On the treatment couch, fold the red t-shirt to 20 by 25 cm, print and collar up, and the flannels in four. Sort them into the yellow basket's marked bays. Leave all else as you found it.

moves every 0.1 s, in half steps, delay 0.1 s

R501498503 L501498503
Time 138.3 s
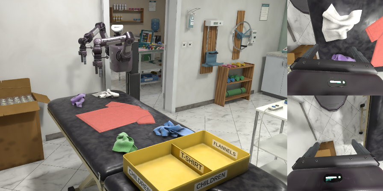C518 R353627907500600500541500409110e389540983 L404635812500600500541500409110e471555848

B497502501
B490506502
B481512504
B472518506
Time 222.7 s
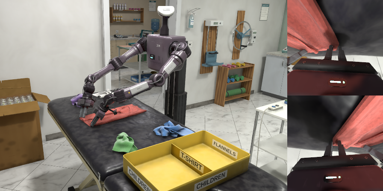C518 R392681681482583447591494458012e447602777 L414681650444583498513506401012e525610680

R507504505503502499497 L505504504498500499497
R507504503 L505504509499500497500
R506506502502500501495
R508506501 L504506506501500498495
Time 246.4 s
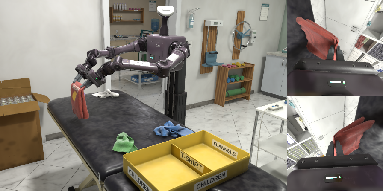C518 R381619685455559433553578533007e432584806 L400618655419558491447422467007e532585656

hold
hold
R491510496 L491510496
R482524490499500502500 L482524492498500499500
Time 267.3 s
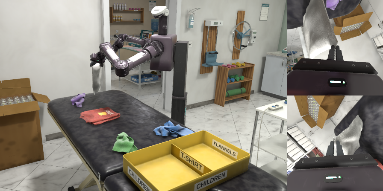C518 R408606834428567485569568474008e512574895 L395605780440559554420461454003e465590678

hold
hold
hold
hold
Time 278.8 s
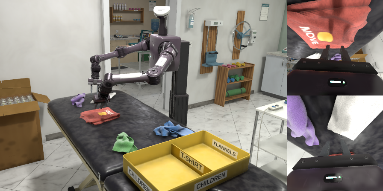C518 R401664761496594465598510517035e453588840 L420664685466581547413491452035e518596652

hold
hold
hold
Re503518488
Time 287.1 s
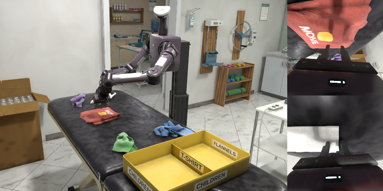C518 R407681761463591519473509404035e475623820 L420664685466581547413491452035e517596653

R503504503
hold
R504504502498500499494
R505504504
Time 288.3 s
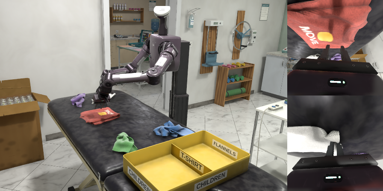C518 R408681763462591518473508404008e476624822 L420664685466581547413491452035e517596653

R506506511
R506506511
hold
hold
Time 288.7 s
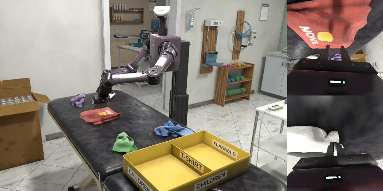C518 R408681764462591518473508404008e477624823 L420664684466581547413491452035e517596653

hold
hold
R505492513
R507478520496500500500
R509464525490498502495
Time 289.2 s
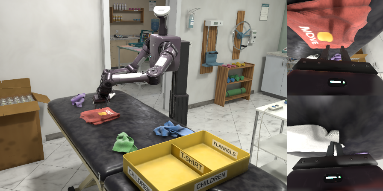C518 R408680766462591518473508404007e477625823 L420664684466581547413491452035e517596653

R512452533490498502500
R512450538489500504500
R512452538488502503500
R513456540488500503500
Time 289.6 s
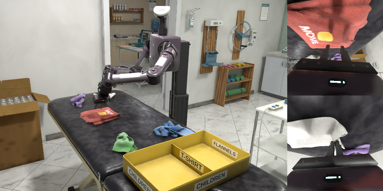C518 R410670772460591510474499403004e486630827 L420664685466581547413491452035e517596653

R513460540487500505500
R508468536489502504500e540518502
R508478527492500503500e532512503
R504490515e514504504
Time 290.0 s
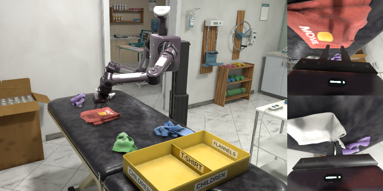C518 R412662780458591502473490404004e497635826 L420664685466581547413491452035e517596653

R502496505
hold
hold
hold
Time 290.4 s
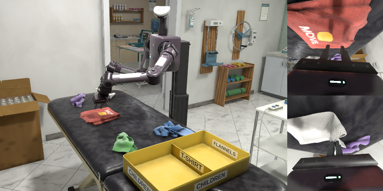C518 R413662781457590501474489404004e499636826 L420664685466581547413491452035e517596653

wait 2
R503486512493500501500
R508472523488502503500
R513466536485502504500
R513466545482500505500e550510460
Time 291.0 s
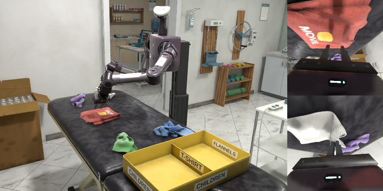C518 R413659783456590497474484405004e503637823 L420664685466581547413491452035e517596653

R515476552481500505500e547508457
R516490555482500507500e536502461
R515502556482500507500e528500471
R514512558481502505500e520498478
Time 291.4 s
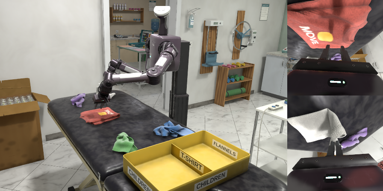C518 R416654794452587485475470408004e514639813 L420664684466581547413491452035e517596653

R517518557481502505500e516500494
R516522553482500505500e519506528
R515528550482500505500e532510562
R513536547484500506500e546506581
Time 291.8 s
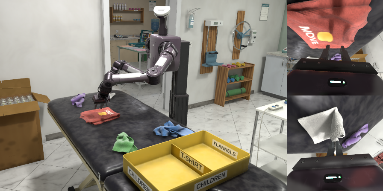C518 R419658806449582473476457413004e519639812 L420664685466581547413491452035e517596653

R512542542484500506500e550500576
R512544538484500506500e543496551
R509542530487502505500e530496522
R508540523488502503500e518498503
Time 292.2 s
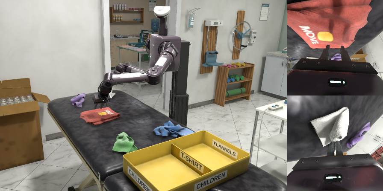C518 R422667815446576464478446419004e530639827 L420664685466581547413491452035e517596653

R506536516490500502500
R504526511493500501500
R503514508497500501500
hold
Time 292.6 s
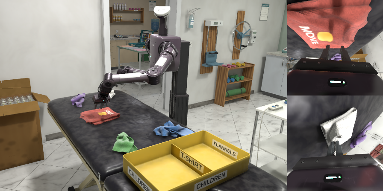C518 R423675819444572459478440423004e533639828 L420664685466581547413491452035e517596653

hold
hold
hold
R500504504
R500506511499500502529
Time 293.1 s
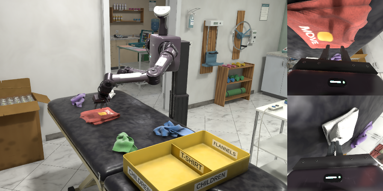C518 R423676819444572459479440423004e533639828 L420664685466581547413491452035e517596653

R501500518
R506492522499500502531
R511486531e501496533
R516484539e508490553
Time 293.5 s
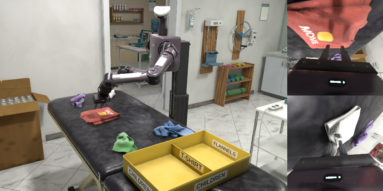C518 R423675823443571459479439423030e533639829 L420664685466581547413491452035e517596653

R515482535e510488559
R513478525502498501500e509486554
R510472517510494502500e508484553
R508468512518490503500e508482553
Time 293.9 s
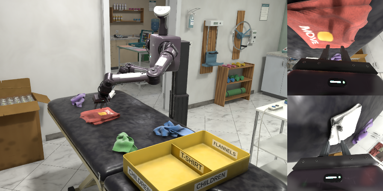C518 R426671830443572459480440422035e536636841 L420664685466581547413491452035e517596653

R508466508524486506500e503484545
R505464509527484509500
R504468506525486508500
R501474503519490506500e494488530
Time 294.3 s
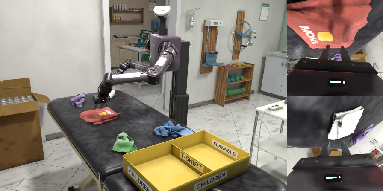C518 R427664832443576467492455411035e538633850 L420664685466581547413491452035e517596653

R501486503512494503500e495490526
hold
hold
hold
hold
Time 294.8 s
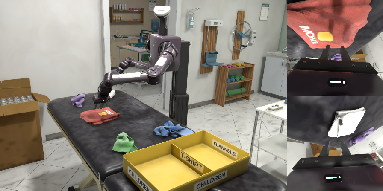C518 R427661832443577471496462408035e538631855 L420664685466581547413491452035e517596653

hold
R503500499
hold
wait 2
R491500492505504493508
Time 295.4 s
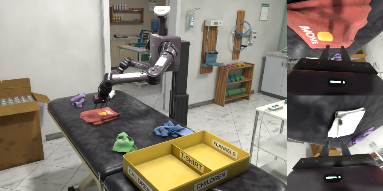C518 R427662832443577471496462408035e538631854 L420664685466581547413491452035e517596653

R477504482512508488520
R465508474515512485500
R461514470519514482522e405502507
R464518473521514483500e404498500
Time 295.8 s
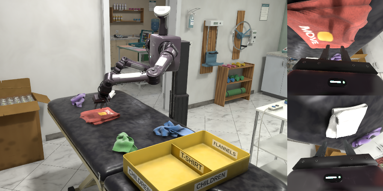C518 R421663827449584481486471405062e528632856 L420664685466581547413491452035e517596653

R469520480517512486505e417500486
R478522484512510488500e437502479
R484524487510508491500
R491526492506504496500
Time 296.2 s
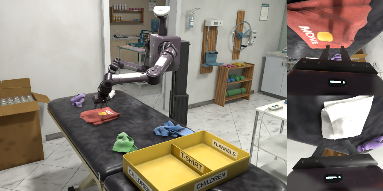C518 R414668823458591496475485404069e510632854 L420664685466581547413491452035e517596653

R497530497
R503534499500500500500
R504534502
R502530501
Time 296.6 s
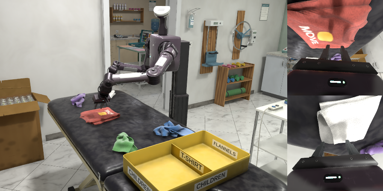C518 R413676822459591499474487404069e510631856 L420664685466581547413491452035e517596653

R502522501
R503512499
R502504501
hold
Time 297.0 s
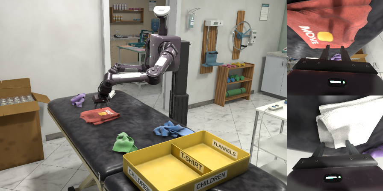C518 R413680822459591499474487404069e512630859 L420664685466581547413491452035e517596653

hold
R503500503498500499495
R504500506498498499490
R503500508498498499500
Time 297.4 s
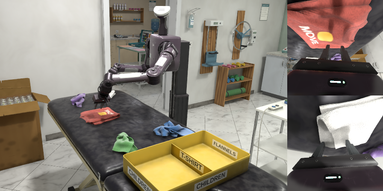C518 R413680822459591498474486405069e512630859 L420664685466581547413491452035e517596653

R502500510497500501490
R504500511497500501494
R505500509497500501490
R503500508496500500490
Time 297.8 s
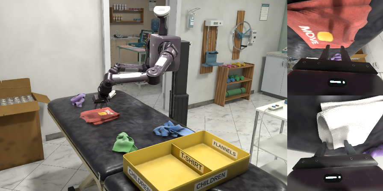C518 R414680824459591496475484405059e513629860 L420664685466581547413491452035e517596653

R503500508495500502490
R503500508495500502500
R503500508495500502490
hold
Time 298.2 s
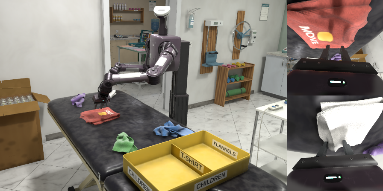C518 R414680825458590492475480405049e515629861 L420664685466581547413491452035e517596653

hold
R501500503
hold
hold
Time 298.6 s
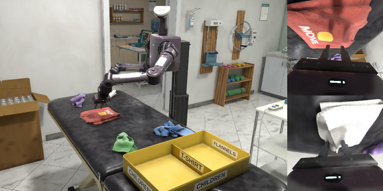C518 R414680825457590491475479406039e516629861 L420664685466581547413491452035e517596653

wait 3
R502468501
R503438499
R505426498e461500490
R509426499e452478521
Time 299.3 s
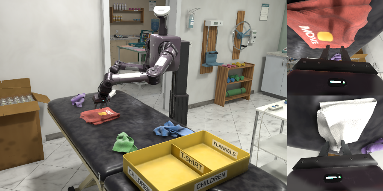C518 R414673825457590491475479406039e514629860 L420664685466581547413491452035e517596653

R514424502e444440570
R521432502e446410594
R518458503e466432564
Re485474520
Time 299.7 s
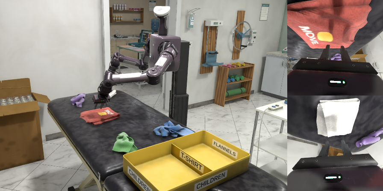C518 R417658825457590492475479405039e504618872 L420664685466581547413491452035e517596653

hold
hold
R484488487502492501500e470482504 L493488512500492500500
R464476472503482503497e444464509 L482474527501484498500
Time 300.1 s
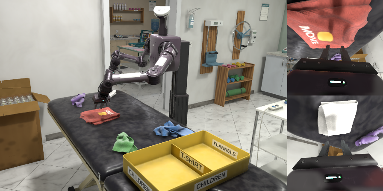C518 R418656825458590491475479406039e503615875 L420664685466581547413491452035e517596653

R445466457502474505500e428456501 L470464539502478496500
R433460447504468506500e420456489 L462458549500472496497
R430458446506466507500e420458479 L460456552499470497500
R430464446506466507500e426460475 L462460553501468498500
